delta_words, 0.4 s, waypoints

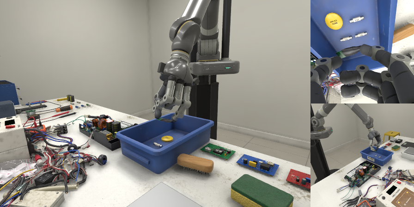R 29 166 547, -27 91 -32, 48 -16 -86, 7, tips 0 -54 173, 30 4 174, 0 -24 130, -30 -24 130. Camera 293, -1 23 97, 100 5 0

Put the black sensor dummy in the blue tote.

R right 4 down 40 near 1 ccw 5 close 7t500504500i500494497m500500500r500500500
